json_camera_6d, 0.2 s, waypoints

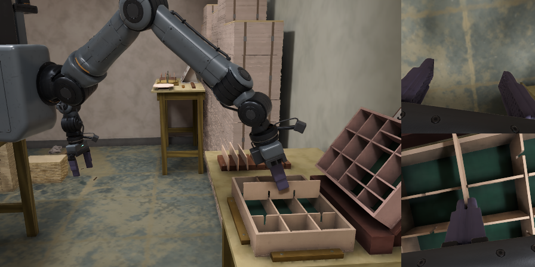R 206 127 880, 37 89 26, 6 26 -96, 3. L -519 158 1522, 15 96 23, -23 26 -94, 94. Base. Camera 1291, -1 -97 -26
{"right": {"position": [0.206, 0.127, 0.880], "rotation": [0.928, -0.370, -0.039, 0.063, 0.259, -0.964], "gripper": 0.003}, "left": {"position": [-0.519, 0.158, 1.522], "rotation": [0.962, -0.088, -0.260, -0.229, 0.263, -0.937], "gripper": 0.094}, "base": [0.000, 0.000, 0.000]}

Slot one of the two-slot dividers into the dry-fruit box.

{"right": {"position": [0.206, 0.133, 0.881], "rotation": [0.928, -0.371, -0.040, 0.063, 0.260, -0.963], "gripper": 0.000}, "left": {"position": [-0.519, 0.158, 1.522], "rotation": [0.962, -0.088, -0.260, -0.229, 0.263, -0.937], "gripper": 0.094}, "base": [0.000, 0.000, 0.000]}
